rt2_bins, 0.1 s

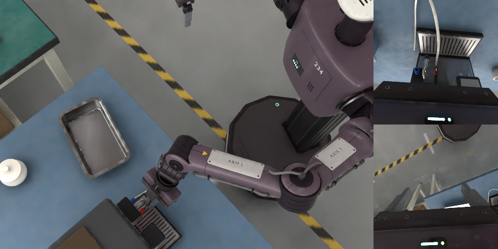R 408 -309 364, 0 0 -100, 0 100 0, 110. L 689 150 121, 47 17 -87, -34 94 0, 5. Base. Camera 675 366 1320, -14 -32 -94, -92 38 1

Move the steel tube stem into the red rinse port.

0 128 128 128 128 128 128 0 130 129 128 128 128 128 255 128 128 128
